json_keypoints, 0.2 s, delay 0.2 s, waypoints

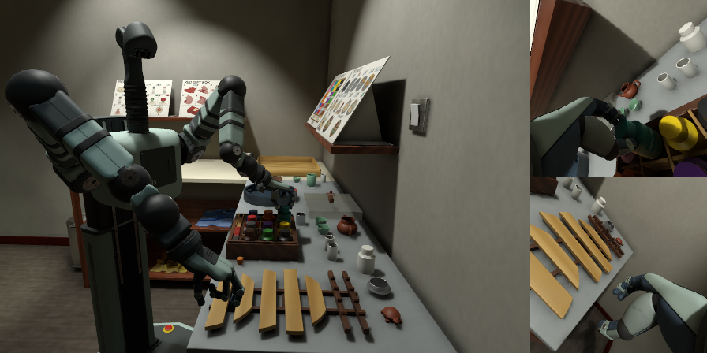R 538 -289 908, 0 -1 -100, 91 41 -1, 45, tips 13 10 104, 20 68 105, 6 69 106, -8 34 55. L 466 221 920, 12 17 -98, -65 -73 -21, 26, tips 12 -19 104, 19 -58 105, 5 -58 105, -8 -36 47. Base. Camera 841 -712 1282, -42 87 -25, 90 44 1
{"right": {"points": [538.4, -287.3, 1027.7, 508.4, -302.5, 907.9, 568.0, -275.3, 907.4], "thumb": [12.7, 10.2, 104.2], "index": [20.4, 68.1, 105.3], "middle": [5.6, 68.5, 105.5], "ring": [-8.3, 33.9, 55.4]}, "left": {"points": [450.6, 200.2, 1037.4, 450.6, 204.1, 915.2, 480.5, 237.8, 925.0], "thumb": [12.5, -19.2, 104.2], "index": [19.4, -58.3, 104.8], "middle": [4.8, -57.6, 105.4], "ring": [-8.2, -35.9, 46.9]}, "base": [0.0, 0.0, 0.000]}

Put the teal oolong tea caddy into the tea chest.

{"right": {"points": [538.6, -287.3, 1027.4, 508.3, -302.8, 907.7, 568.4, -275.4, 907.2], "thumb": [12.8, 10.3, 104.2], "index": [20.4, 67.7, 105.3], "middle": [5.6, 69.2, 105.4], "ring": [-8.3, 34.3, 55.7]}, "left": {"points": [450.4, 199.4, 1019.9, 455.4, 208.7, 899.4, 475.9, 231.8, 906.1], "thumb": [13.6, -33.3, 101.1], "index": [18.6, -52.2, 103.3], "middle": [4.8, -50.5, 103.3], "ring": [-8.2, -35.0, 47.7]}, "base": [0.1, -0.3, 0.000]}
